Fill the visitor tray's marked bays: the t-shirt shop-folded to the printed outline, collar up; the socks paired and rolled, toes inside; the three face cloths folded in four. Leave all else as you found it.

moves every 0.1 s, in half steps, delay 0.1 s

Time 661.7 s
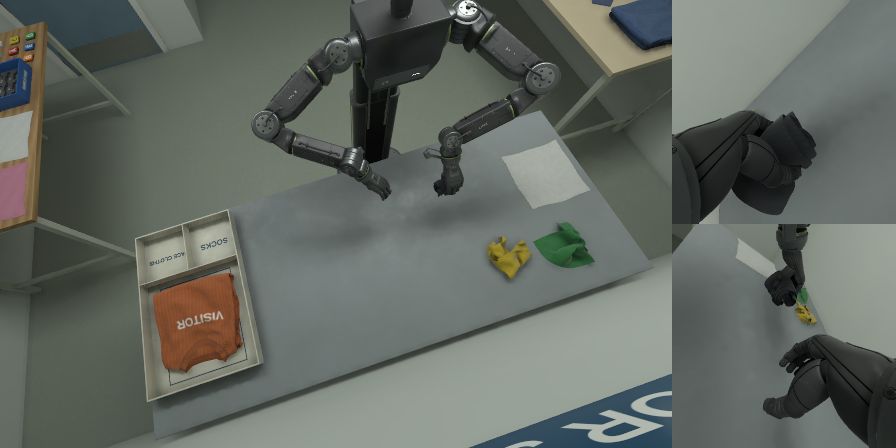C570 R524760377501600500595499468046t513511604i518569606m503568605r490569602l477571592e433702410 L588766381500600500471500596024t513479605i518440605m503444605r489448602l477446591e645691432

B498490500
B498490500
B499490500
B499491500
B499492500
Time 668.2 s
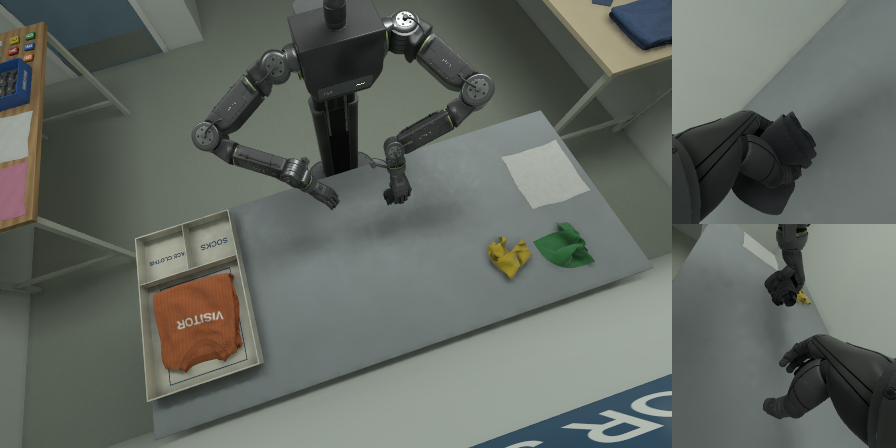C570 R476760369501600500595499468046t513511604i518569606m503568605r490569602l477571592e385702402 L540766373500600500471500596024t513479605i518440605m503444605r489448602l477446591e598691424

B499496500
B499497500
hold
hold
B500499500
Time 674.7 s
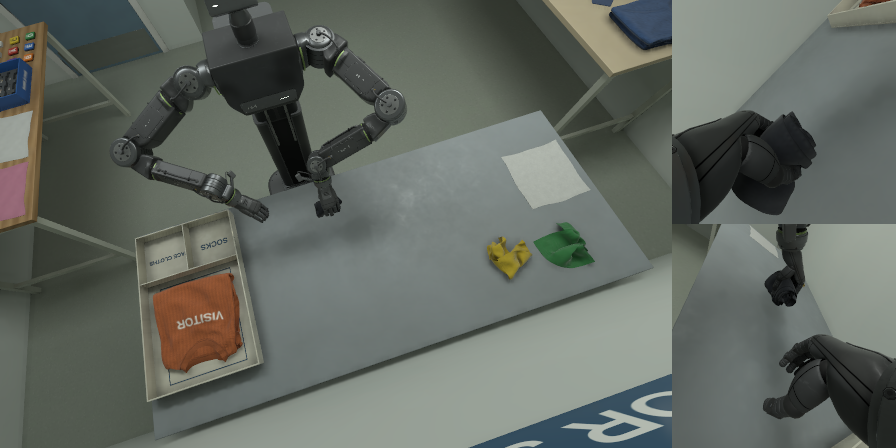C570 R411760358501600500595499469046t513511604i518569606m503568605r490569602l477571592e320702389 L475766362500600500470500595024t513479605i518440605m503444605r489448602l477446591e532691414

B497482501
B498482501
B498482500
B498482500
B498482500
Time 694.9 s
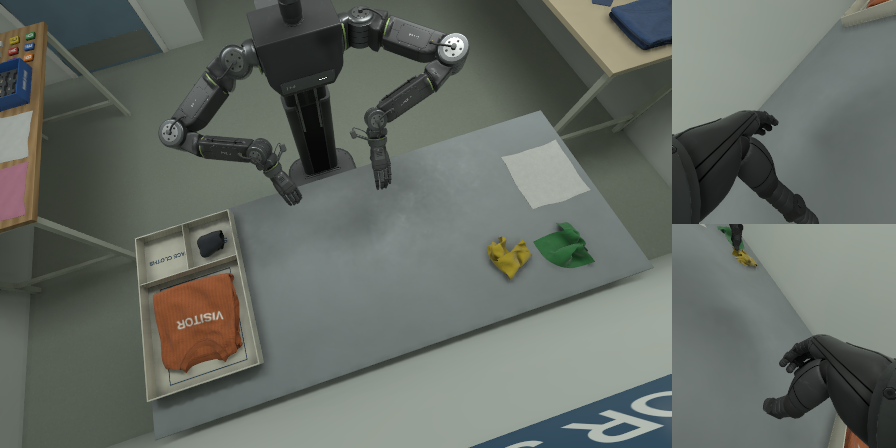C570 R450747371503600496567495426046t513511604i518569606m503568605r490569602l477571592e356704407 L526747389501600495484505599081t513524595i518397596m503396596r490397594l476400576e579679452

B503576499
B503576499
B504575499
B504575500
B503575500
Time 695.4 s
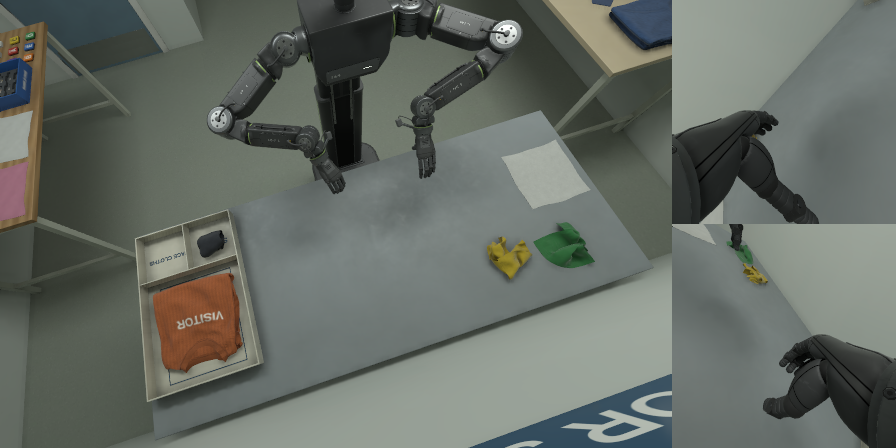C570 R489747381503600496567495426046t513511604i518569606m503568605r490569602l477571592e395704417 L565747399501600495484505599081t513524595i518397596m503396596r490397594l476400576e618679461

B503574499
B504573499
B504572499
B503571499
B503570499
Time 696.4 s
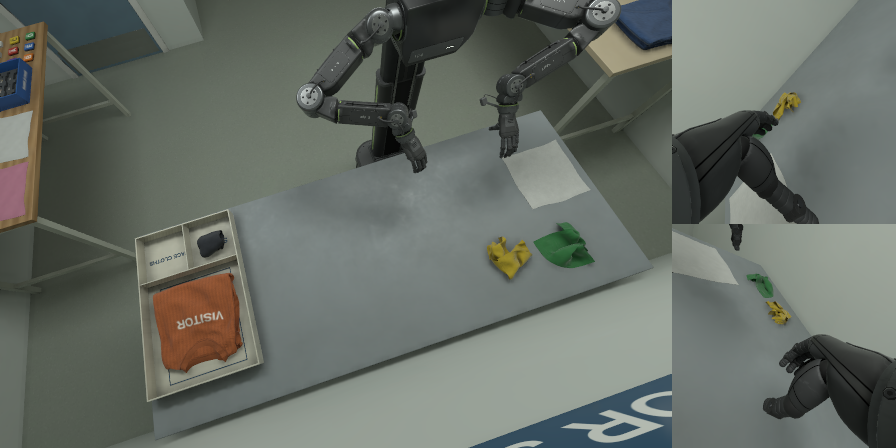C570 R562747400503600496566495425046t513511604i518569606m503568605r490569602l477571592e468704436 L638747417501600495485505599081t513524595i518397596m503396596r490397594l476400576e692679479

B503560500
B503558500
B503556499
B502554499
B502551499
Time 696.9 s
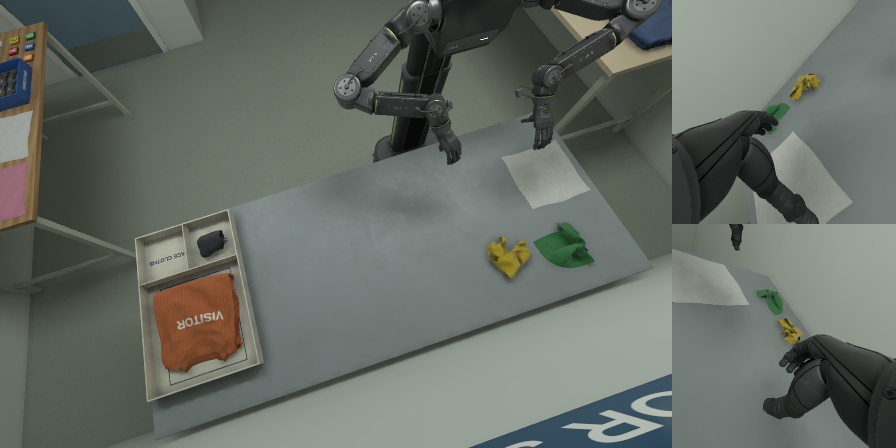C570 R592747407503600496566495425046t513511604i518569606m503568605r490569602l477571592e499704444 L668747424501600495485505599081t513524595i518397596m503396596r490397594l476400576e723679486

B502548500
B502546500
B502543500
B502540499
B502537499
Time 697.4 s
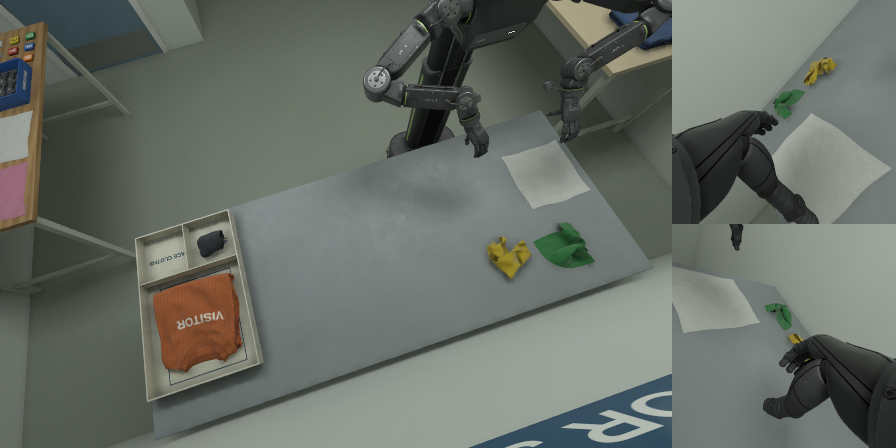C570 R616747413503600496566495425046t513511604i518569606m503568605r490569602l477571592e523704451 L692747430501600495485505599081t513524595i518397596m503396596r490397594l476400576e747679492

B502535499
B502532500
B501528500
B501525500
B501522500
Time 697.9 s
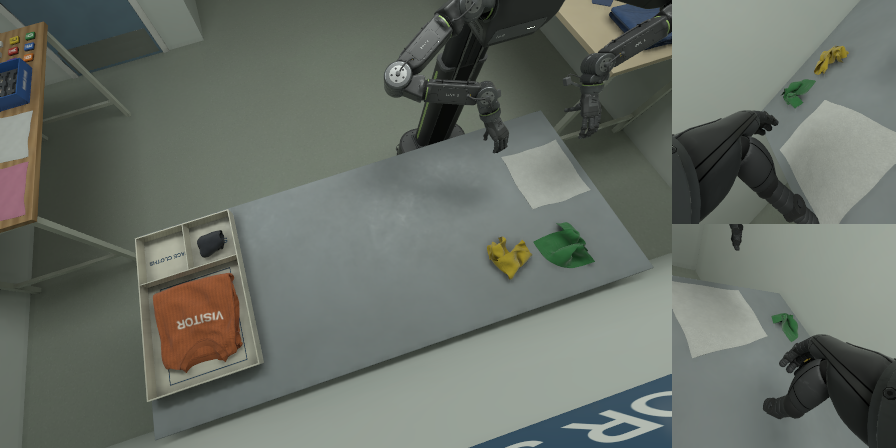C570 R633747417503600496566495425046t513511604i518569606m503568605r490569602l477571592e541704455 L709747434501600495486505599081t513524595i518397596m503396596r490397594l476400576e765679496

B501519500
B501515499
B501512499
B500509500
B500506500
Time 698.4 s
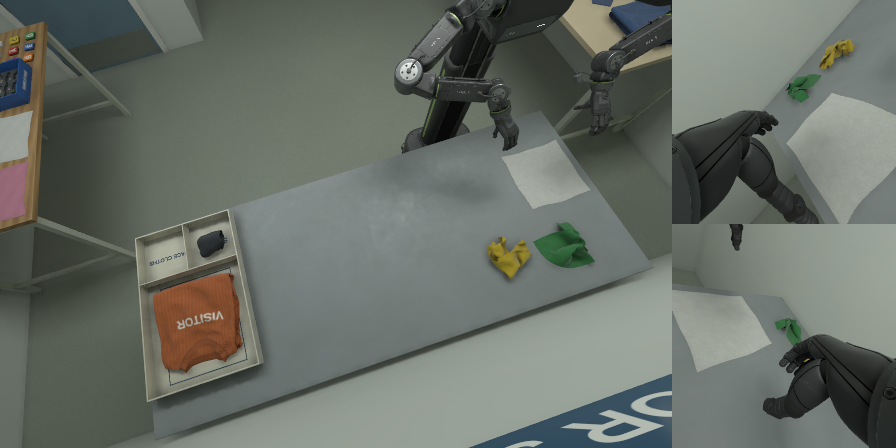C570 R641747419503600496566495425046t513511604i518569606m503568605r490569602l477571592e550704457 L717747436501600495486505599081t513524595i518397596m503396596r490397594l476400576e774679498

hold
hold
hold
Li500501500
Lt500497503i500504503m500502502r500501501
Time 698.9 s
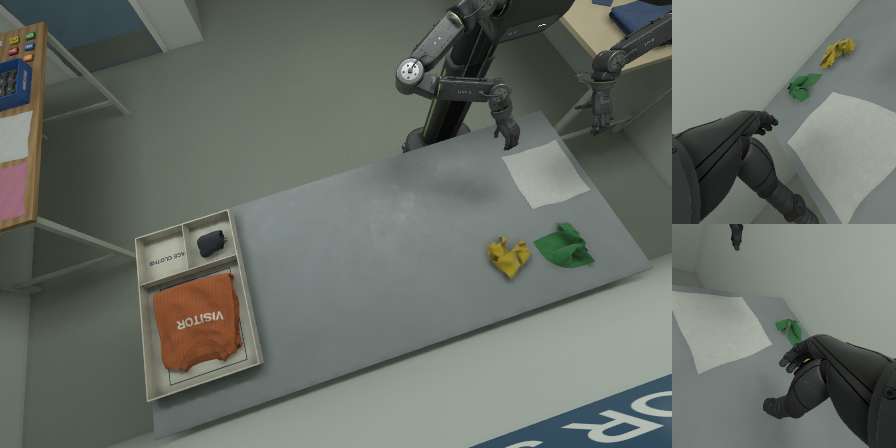C570 R642747419503600496566495425046t513511604i518569606m503568605r490569602l477571592e551704458 L717747436501600495486505599081t513524595i518397596m503396596r490397594l476400576e776679499

Lt501493506i500508506m500507505r500504503l500502502
Lt500489507i500511507m500511507r500507505l500504504
Lt500489506i500511506m500512507r500511507l500507507
Li500507503r500510506l500509508
hold
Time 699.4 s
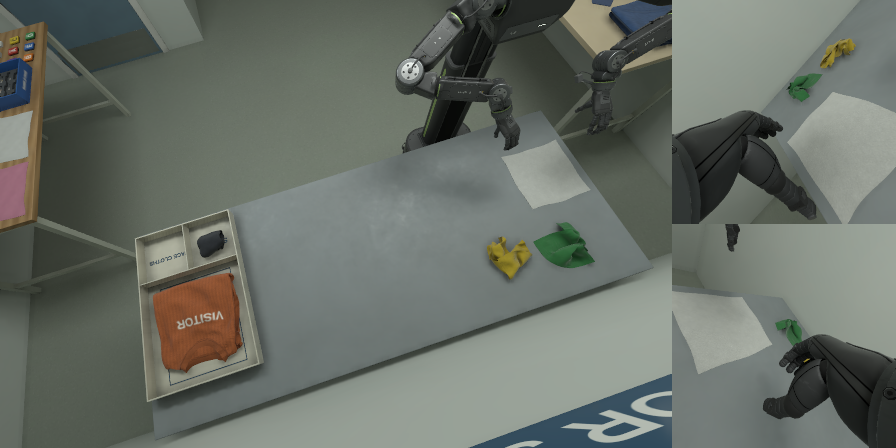C570 R642747419503600496566495425046t513511604i518569606m503568605r490569602l477571592e551704458 L717747436501600495486505599081t513513602i518409604m503408604r490405600l476405581e775679499

Ll501505504
hold
R500502502 L500502502
R500514502e502516498 L500514502e500516498
R500530502e502534498 L500530502e500532498
R500548502e502550500 L500548502e500550498
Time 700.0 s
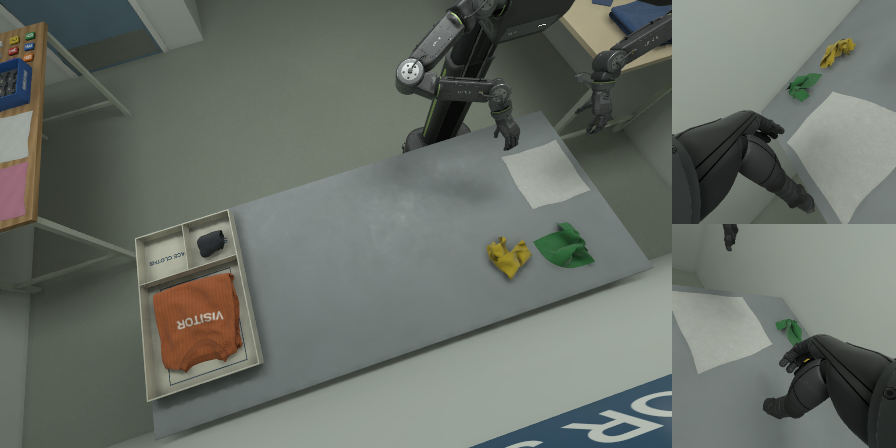C570 R642748419503600496566495425046t513511604i518569606m503568605r490569602l477571592e551705458 L717748436501600495486505599081t513510603i518413605m503410605r490410602l477412586e775680498

R500560502e502556502 L500560502e498558498
R500560502e502554502 L500560502e498556498
R500550502e500550500 L498550502e500550498
R500546502e500548498 L498546502e500548498
R498548502e500550498 L498548502e500550498
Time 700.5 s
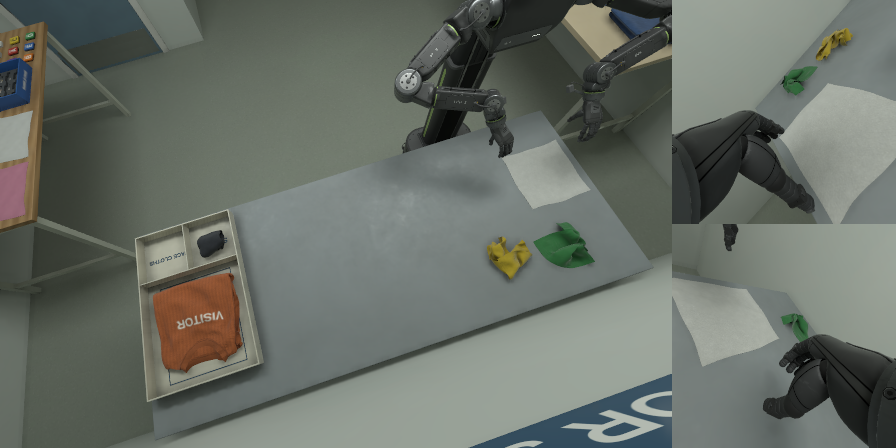C570 R642760419503600496566495425046t513511604i518569606m503568605r490569602l477571592e551716458 L718760436501600495486505599081t513510603i518413605m503410605r490410602l477412586e775691498

R498552504e500554500 L500552502e500554500
R500550502e502554500 L500552502e500552500
R500542502e502548498 L500542502e500546500
R500526502e502536496 L500524502e500532502
Le500514500
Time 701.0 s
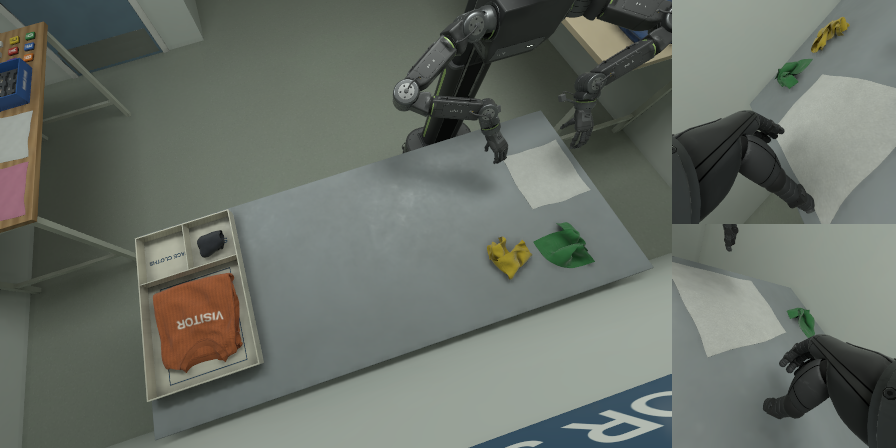C570 R642771419503600496566495425046t513511604i518569606m503568605r490569602l477571592e551727458 L717771436501600495486505599081t513510603i518413605m503410605r490410602l477412586e775702498

L500500502
hold
hold
hold
R514500495500502500500t500502500i500497500m500497500r500497500l500497500 L504500498t500492501i500504500m500504500r500504500l500503502
R527500487500504500500t500508499i500496499m500498500 L509500491t500486501i500509500m500509500r500509500l500507504
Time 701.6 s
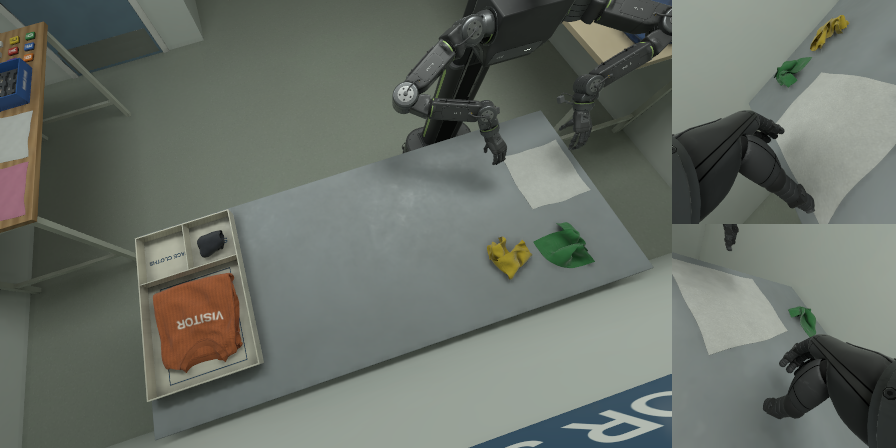C570 R642772420503600496566495425046t513511604i518569606m503568605r490569602l477571592e551729458 L717772436501600495486505599081t513510603i518413605m503410605r490410602l477412586e775704499

R544500480500508500500t500502500i500498500r500498500 L515502485t500485501i500511500m500512500r500512500l500508504
R556502474500510500500t500508500i500496500m500498500r500499500 L518504478500498500500t500488500m500512500r500511500l500509504
R564504472500512500500t500498500i500500501m500499500 L520506474t500489500i500508499m500512500r500511500l500510503
R569508469500514500500t500498500 L519508472500498500500t500495500i500510500m500512500r500512500l500509502
R567510469500514500500i500501500 L519510472t500495500i500505500m500505500r500505500l500507501
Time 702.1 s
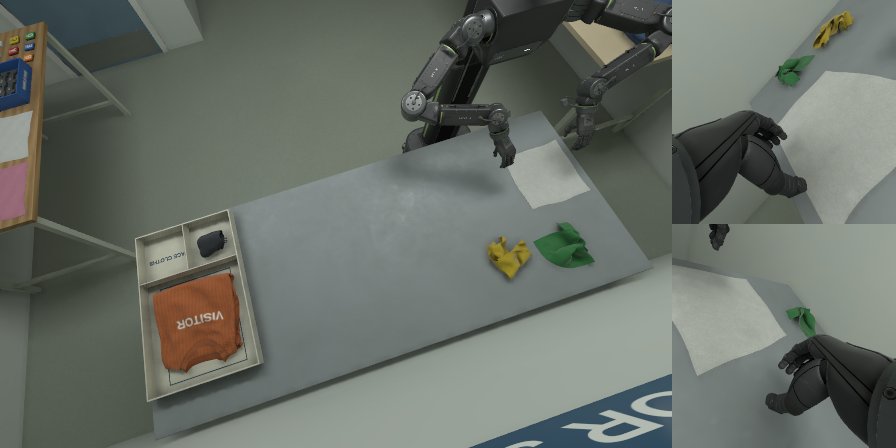C570 R649773416503600497562496422036t513516604i518565605m503566605r490567602l477568591e561735451 L720773433501600495485505599057t513494605i518425605m503424605r490423602l477422590e775704498

R566514471500514500500 L517512472500498500500i500505500m500505500r500505500l500505500
R562516474500514500500 L516516474t500490499i500504500m500501500
R558518476498514500500e568510471 L512518475502498500500t500499500i500502500m500502500l500501500
R552520479500514500500e562498472 L512520475t500493499i500504499m500503499
R548522479500514500500e558498476 L510522475t500504500i500499500m500501500
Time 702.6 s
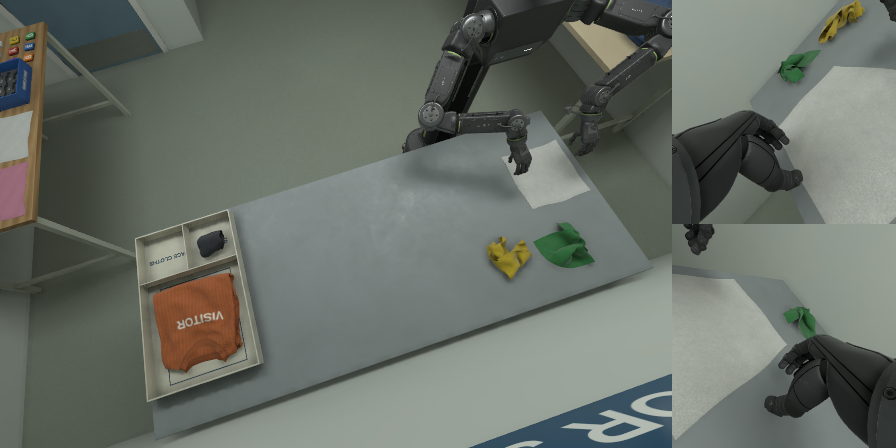C570 R665776408502600497553496415039t513513604i518565606m503565605r490566602l477568591e578741445 L724776426501600496484504599037t513484604i517435605m503433605r490433602l477432592e774705497

R544524482500514500500 L508524477500498500500t500503500i500499500l500501500
R543526484500514500500 L506528479500496500500
R535534489500512502500 L504534480500494502500
R529540491500512502500 L502540484502492502500
R522540494500510502500 L501538486502492500500e484516477
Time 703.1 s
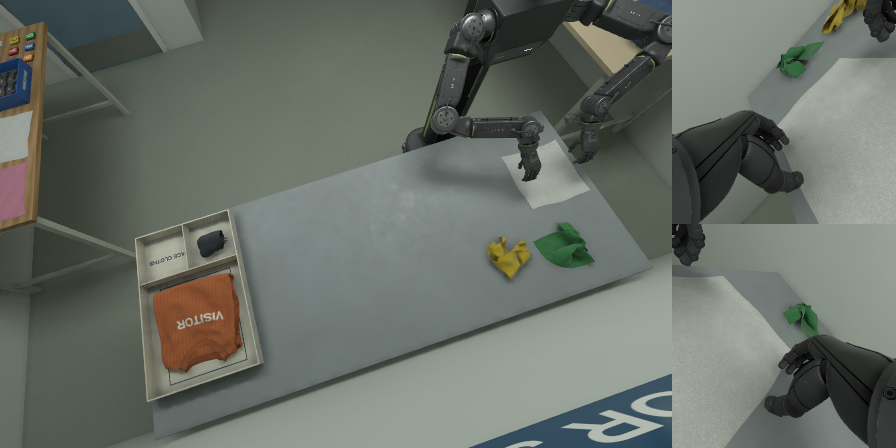C570 R675781404501600498544497410039t513513604i518565606m503565605r490566602l477568591e590743441 L726781421501600497482503598040t513487604i518434605m503434605r490433602l477432592e772708493

R514534497 L497532490502494500500
R508520499500504500500 L497520494
hold
hold
hold
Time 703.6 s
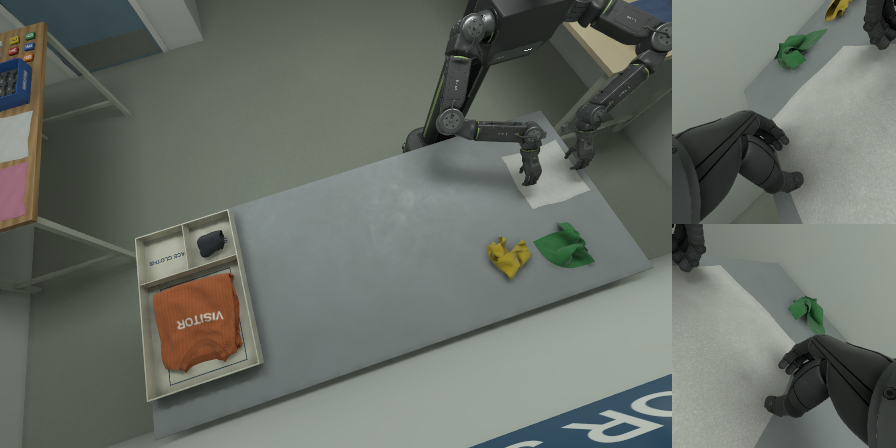C570 R679789403500600498539498408039t513513604i518565606m503565605r490566602l477568591e595746442 L726789418500600499478501598040t513487604i518434605m503434605r490433602l477433592e770711490

R498508500 L498506502
R498516500 L498514502
R498522502 L498522502
R498522502 L500522502
R498522502 L500522502
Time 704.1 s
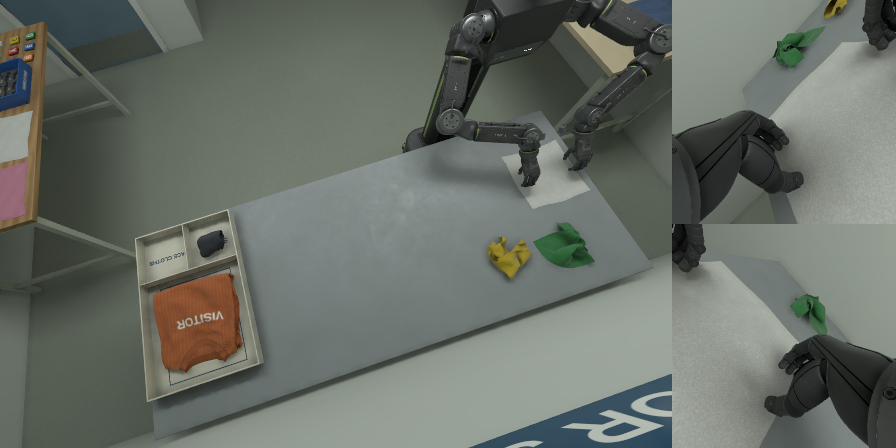C570 R679791403500600498539498408039t513513604i518565606m503565605r490566602l477568591e595747443 L726791418500600498478502598040t513487604i518434605m503434605r490433602l477433592e769712489

R498520502 L500520502
L498514502
R498506500
hold
hold
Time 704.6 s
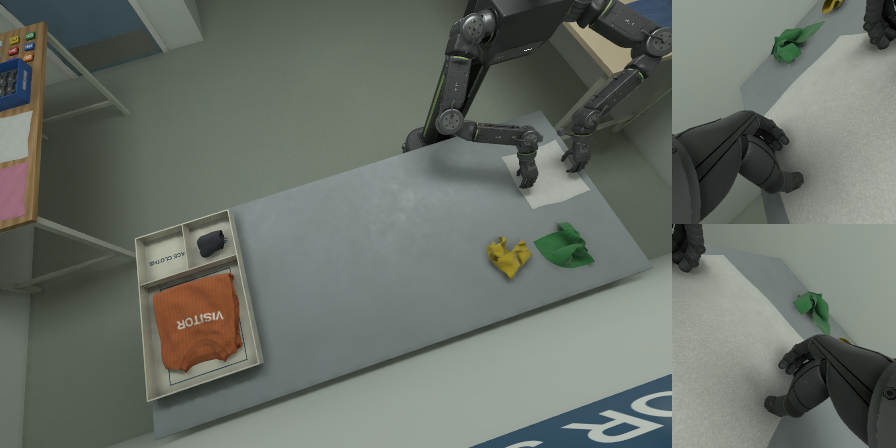C570 R679794403500600498539498408040t513513604i518565606m503565605r490566602l477568591e595748444 L726795418500600498478502598040t513487604i518434605m503434605r490433602l477433592e769715489

Rt500503500i500497499m500498500r500497500l500496500 Lt500497500i500503500m500503500r500503500l500502500
Rt500505500i500495500m500495500r500495500l500494500 Lt500495500i500505500m500505500r500505500l500504500
Ri500495500r500495500l500494500 Lm500505500r500505500l500504500
Ri500496500m500496500r500495500l500494500 Lt500496500i500505500m500505500r500505500l500504500
Rt500504500i500495500m500496500r500495500l500494500 Lt500496500i500504500m500505500r500505500l500504500
Ri500495500m500496500r500495500l500495500 Li500504500m500505500r500505500l500505500
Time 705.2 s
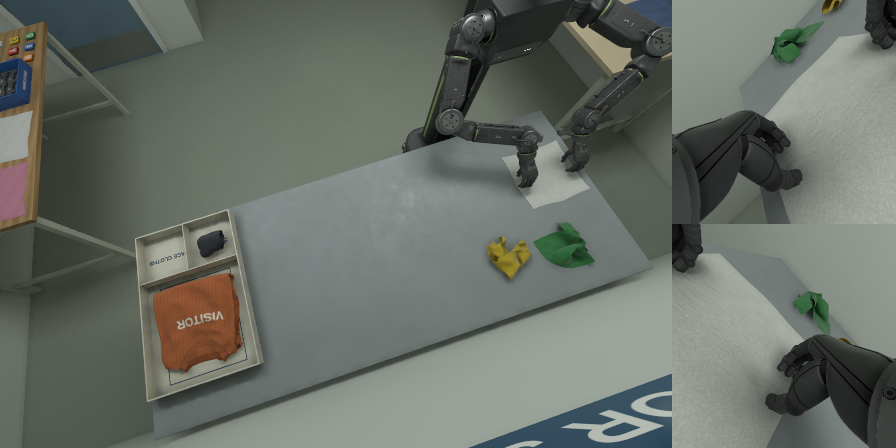C570 R679794403500600498539498408032t513516604i518561605m503561605r490562602l477562592e595748444 L726795418500600498478502598032t513483604i517439605m503439605r490438602l477436592e768715489

Rt500504500i500495500m500496500r500495500l500495500 Lt500496500i500504500m500505500r500505500l500505500
Rt500504500i500495500m500496500r500495500l500495500 Lt500496500i500504500m500505500r500505500l500505500
Rt500504500i500495500m500496500r500495500l500495500 Lt500496500i500504500m500505500r500505500l500505500
Rt500505500i500495500m500496500r500495500l500495500 Lt500496500i500504500m500505500r500505500l500506500
Rt500505500i500495500m500496500r500495500l500495500 Lt500496500i500504500m500505500r500506500l500506500
